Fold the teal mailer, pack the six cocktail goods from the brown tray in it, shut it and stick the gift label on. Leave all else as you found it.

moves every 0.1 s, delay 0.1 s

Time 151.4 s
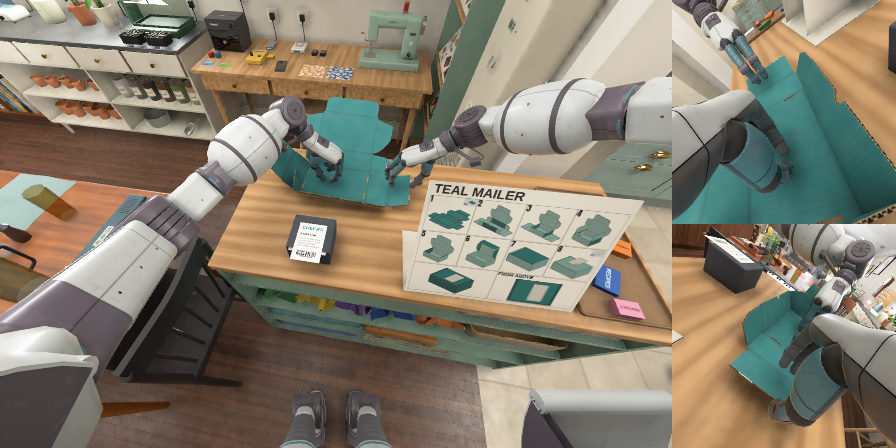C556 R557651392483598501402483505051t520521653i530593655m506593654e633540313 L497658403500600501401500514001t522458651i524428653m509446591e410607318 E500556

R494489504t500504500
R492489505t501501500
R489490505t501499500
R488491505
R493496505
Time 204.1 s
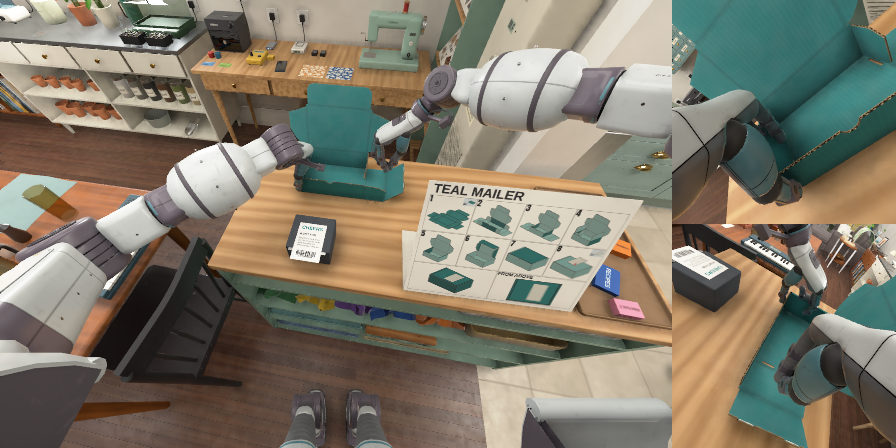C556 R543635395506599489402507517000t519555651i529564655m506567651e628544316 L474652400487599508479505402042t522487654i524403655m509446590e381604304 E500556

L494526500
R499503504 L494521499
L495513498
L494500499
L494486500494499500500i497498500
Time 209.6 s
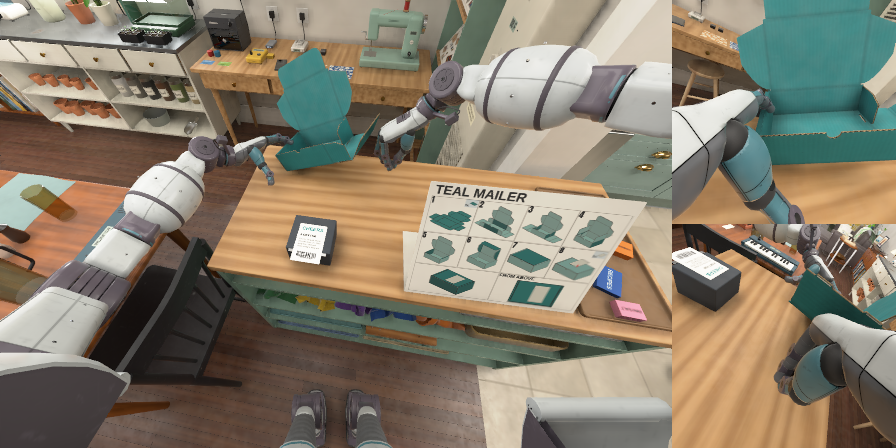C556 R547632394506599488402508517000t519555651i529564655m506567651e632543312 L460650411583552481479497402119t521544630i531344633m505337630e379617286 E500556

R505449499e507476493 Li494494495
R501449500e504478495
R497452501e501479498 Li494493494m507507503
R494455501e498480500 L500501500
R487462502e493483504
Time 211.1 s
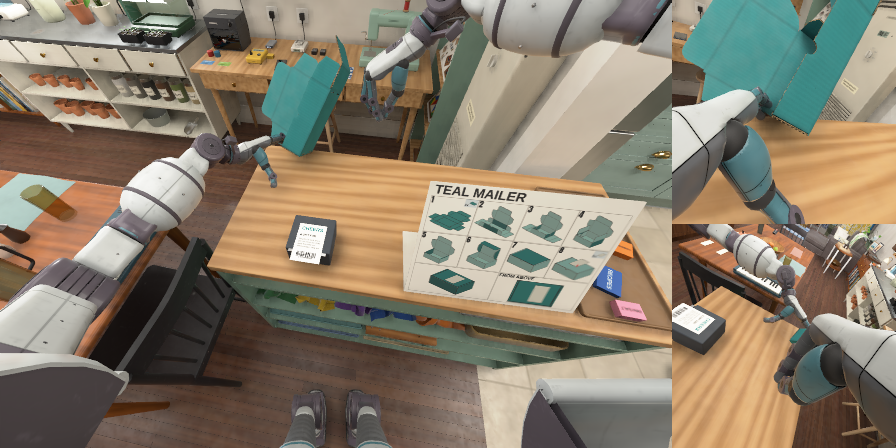C556 R531593398506599488402508517000t519555651i529564655m506567651e624524317 L462651410573566485479501402119t521544630i531336627m506344634e375614286 E500556

R484510505e489504509 L505504498504500509500m505492495
R485510505e489504508 L504503498504500509500i492509505m505493495
R484509505e489504508 L504503498503500508500
R484508505e488503508 L504501499503501507500i493510505
R484512505t506528486e487505509 L506502497503501507500i494509505m508495496
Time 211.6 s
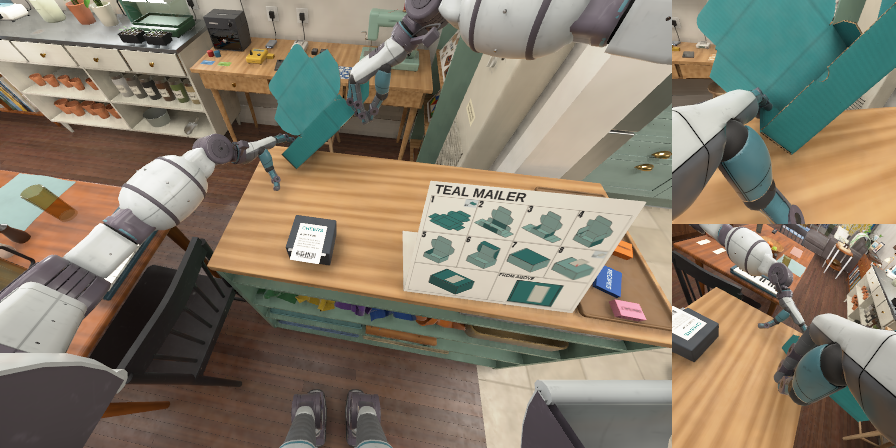C556 R522596400506599488402508517000t519555651i529564655m506565650e618525322 L463653410562578491480506402119t521544630i528339629m503339631e372611286 E500556

R482512505t506529486 L506499498504502506500i496507504m510498498
R483511505 L504500499504502506500i496505503m511499499
R484510505 L502502499503501505500i496502501m508501501
R486509505 L501504499501500504500i496498499m507504503
R491506503 Li496496497m505506504
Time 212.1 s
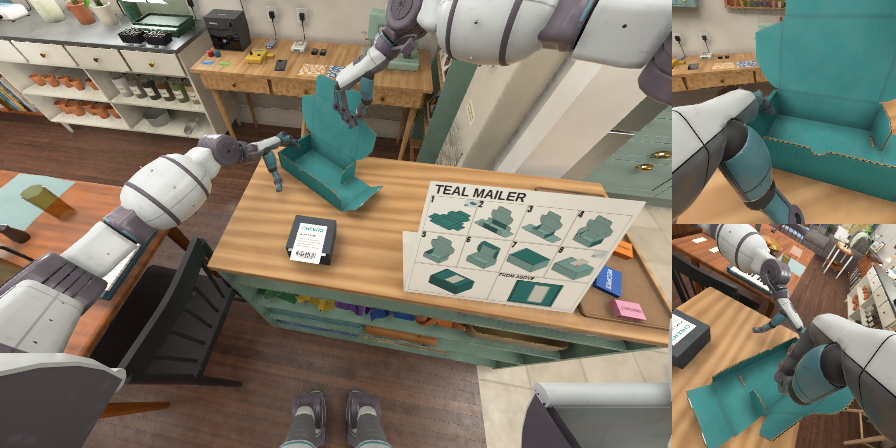C556 R513601403506599488402508517000t519556651i529565655m506567650e611528327 L464653409554584496478509403119t521544630i529348635m508333626e372610287 E500556

Li496495496m505508505
Li496493496m504509506
Li496492495m503510507
Li496490494m503512508
Li496489493m503513508
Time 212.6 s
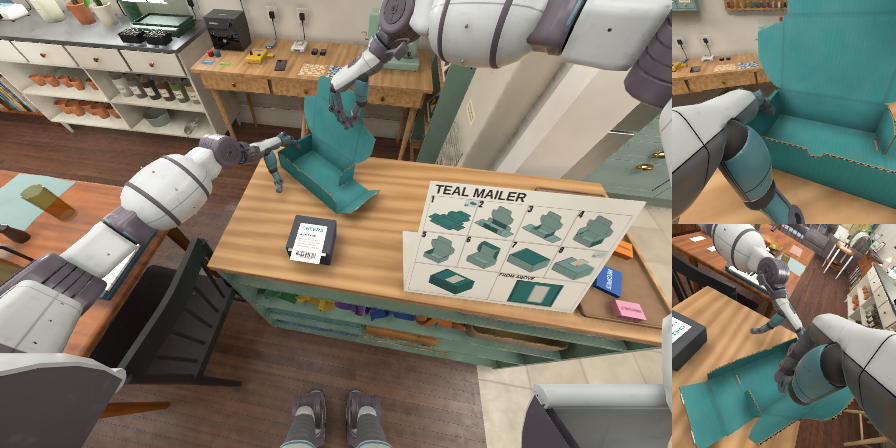C556 R511603404506599488402508517000t519556651i529565655m506567650e609529328 L464653409552585497478510403119t521544630i529347635m508332627e371610287 E500556

R500500500 Li496488492m502515508
R500498499 Li496487490m502516508
R500497498 Li496486489m502518509
R500498498 Li497485488m502519509
Li497484488m502520510
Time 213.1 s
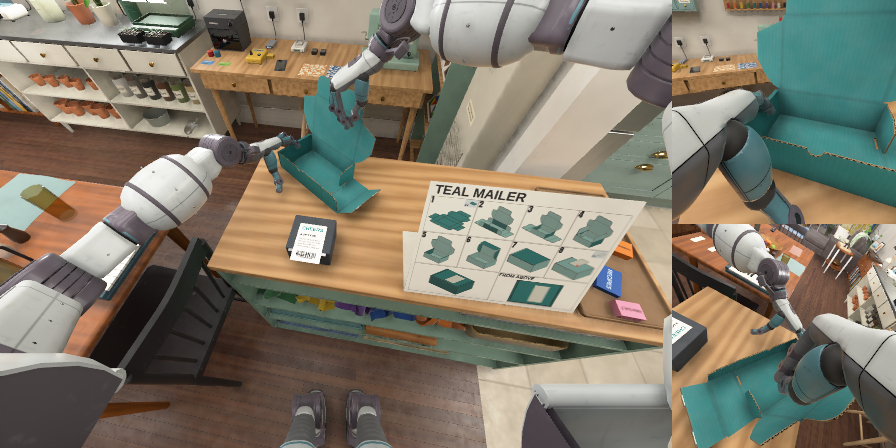C556 R511602403506599488402508517000t519556651i529565655m506567650e609529327 L465653409552585497478510403119t521544630i529346635m507333628e372610287 E500556

Li496484487m502521510
L500502500498500500500i496484487m503522511
Li495484486m503523510
Lm504522510
L500503499m505516506
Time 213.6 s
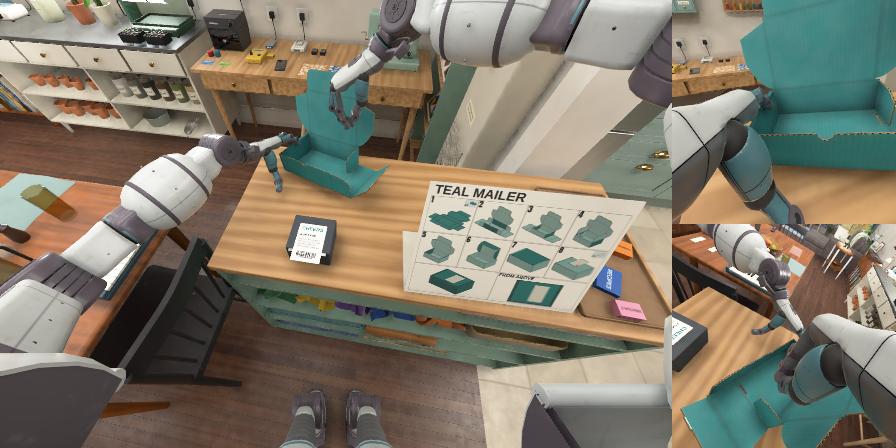C556 R511602403506599488402508517000t519556651i529565655m506567650e610529327 L465653409552585497477511403119t521544630i533337628m504342632e372610287 E500556

Li495498498m504505502
Li498503502m501499500
Li499506506m499491498
Li499510509m498488497
Li500513512m498485495
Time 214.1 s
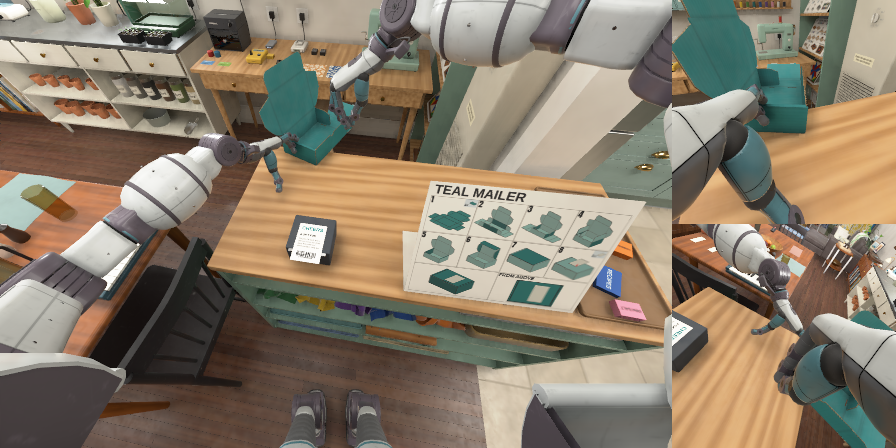C556 R511602403506599488402508517000t519556651i529565655m506567650e610529327 L465653409552585496478510403119t521544630i527326618m509357639e372610287 E500556

R497503507501502500500t506525488i499479490m500499500e496498502 Li500516514m497483493
R489510522502507501500t504507496i500494496m500507502e485502508 Li500519515m498482491
R482517535503511501500t502483502i500515500m500512503e476507512 Li499521515m499481488
R478521541504512501500t502475502i500522501m500518503e472510514 Li498520514m500485490
R478521542505512501500t502474503i500518501m500518502e471510513 Li497520513m500487491
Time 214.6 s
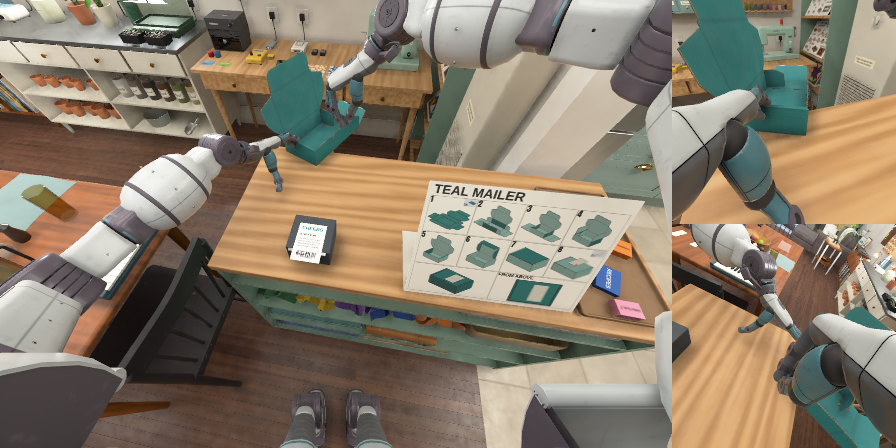C556 R507606411504599490404506526000t520554651i530567654m506573652e604530331 L464653410553585498478511403119t521544630i531332624m505343634e371610287 E500556

R479520542506513501500t500482501i500515500e470510512 Li495521513m501488492
R480519540506513501500e470509511 Li494522514
R480521535506513501500e473509510 Li494521512m502491495
R482526528505511501500t500498500e476512508 Li493519510m502494497
R485530518e480515506 Li493519510m503495498
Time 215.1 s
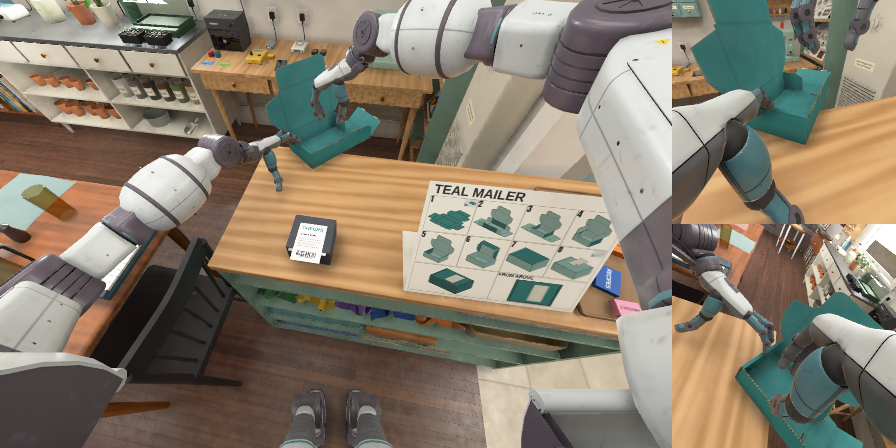C556 R496616432500600497412502547044t521526653i530590655m506590654e587536338 L464652410553585499479513403119t521544630i533339629m504336628e371611286 E500556

R488532510 Li492520510m503496499
R491537501502500500500 Lm504496499
R493535498 Li491520510m504497500
R496528499 Lm505497500
R499523500e495511500 Lm505497501
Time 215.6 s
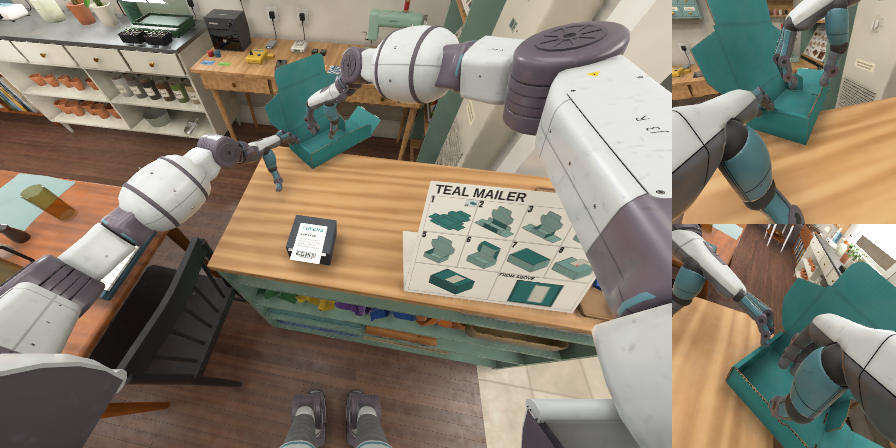C556 R490634436500600499414500552045t521526653i530591655m506591654e580547339 L464652410553585500479513403119t521544630i533340630m504337629e371611286 E500556

R500522501 Li490519510m505497501
R500521501 Lm506498501
R500525500 Li489518509m506497501
R499522501i500498500m500498500 Li489518508m507497500
R500511502i500495500m500495500 Li488518508
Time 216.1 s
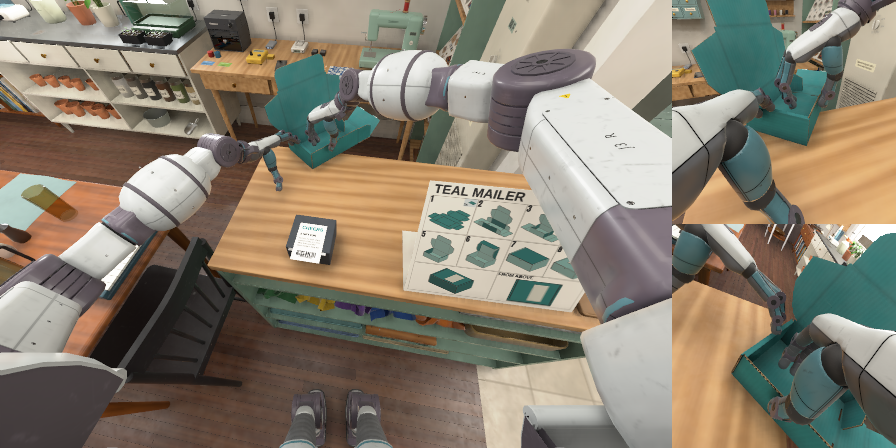C556 R490646436500600500414500552047t522524653i530591655m506591654e577555340 L464652410553585500479513403119t521544630i533341631m504338631e371611287 E500556

Lm508498501
R500500502i500495500m500495500
Ri500495500m500495500 Li487517507
Rt499501500i500495500 Lm509498500
Ri500495500m500495500 Li486517507
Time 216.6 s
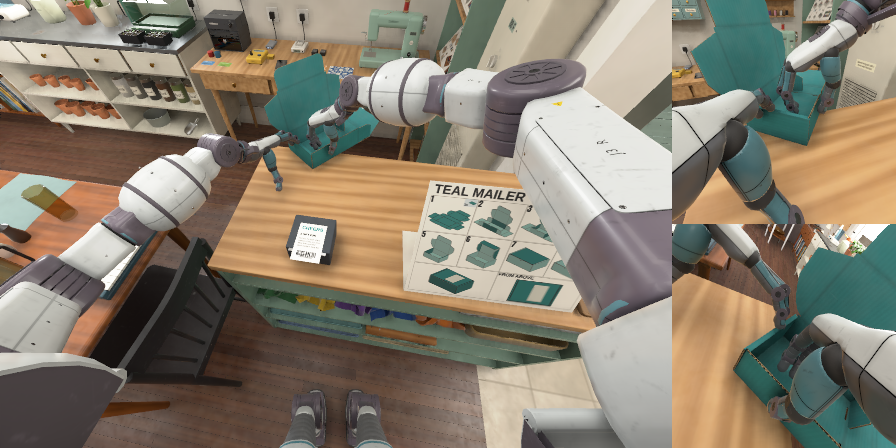C556 R490649436500600500414500552041t522523654i530584655m506584654e576556340 L464651410553585501479514403119t521544630i532341632m504339631e371611286 E500556

Ri500495500m500495500 Lm510498500
Ri500495500m500495500 Li485517507
Ri500495500m500495500 Li485516506m511498500
Ri500495500m500495500
Ri500495500m500495500 Li484516506
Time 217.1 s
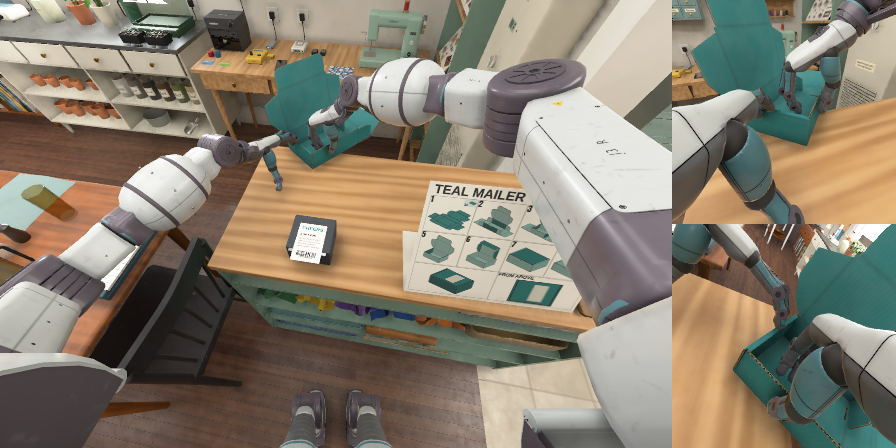C556 R490649436500600500414500552033t522523654i530576655m506577654e576556339 L464651410553585500479514403119t521544630i532341632m504340632e371610286 E500556

Ri500495500m500495500 Li484516506m512498500
Ri500495500m500495500 Lm512498499
Ri500495500m500495500 Li483516505
Ri500494500m500495500 Lm512498499
Rt499507499i500499499m500500499 Li483516506
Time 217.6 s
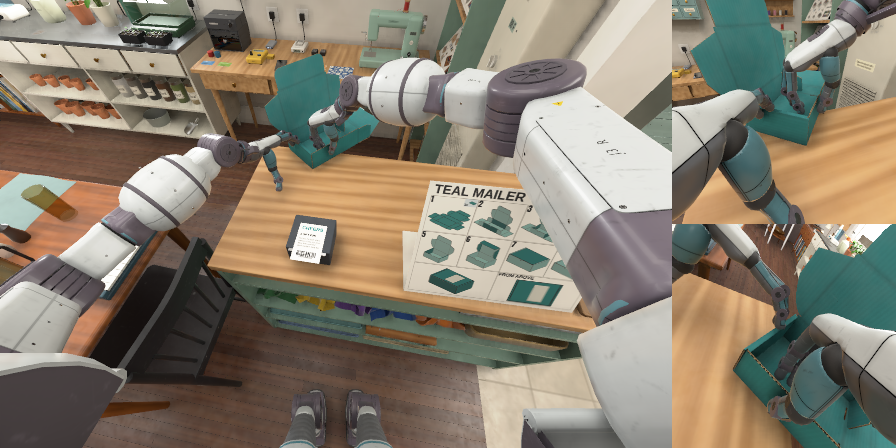C556 R490649436500600500414500552026t522523654i530569655m506569654e576556339 L464651410553585500479514403119t521544630i532341631m505340632e371611286 E500556

Rt500517497i499494497m500498498 Lm512497499
Rt501529494i499488494m500495497 Li482516506
Rt502539488i499481491m500491495
Li482517506
Rt504532489i499488495m501493498 Lm514496499
